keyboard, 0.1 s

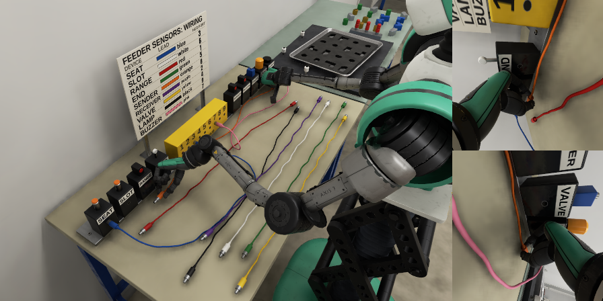R 213 823 1308, 38 71 59, -83 -1 55, 3, tips 15 33 124, 16 58 125, 6 44 72, -10 40 64, -21 39 57. L -205 802 661, -37 71 -59, 85 0 -53, 2, tips 15 -34 124, 16 -59 125, 6 -44 71, -10 -40 63, -21 -39 57. Base. Camera 840, 0 69 73, 100 1 0

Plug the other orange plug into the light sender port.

R> r5 x3 middle 0 0 -1 ring 0 0 -1 little 0 1 -1 L> r4 x2 middle 0 0 -1 ring 0 0 -1
